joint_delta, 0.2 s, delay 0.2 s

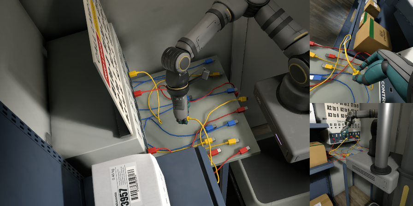R joints 73 67 95 107 -51 68 -34, 444 0 1002, -12 -16 -98, 41 89 -19, 5, tips 12 26 105, 13 49 106, 5 38 52. Torso joints 578. Base. Camera 509 484 1883, 2 -55 -84, -96 23 -17

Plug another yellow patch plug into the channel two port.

R479631536467472469192495t502516495i503483494m500499501 B500500500
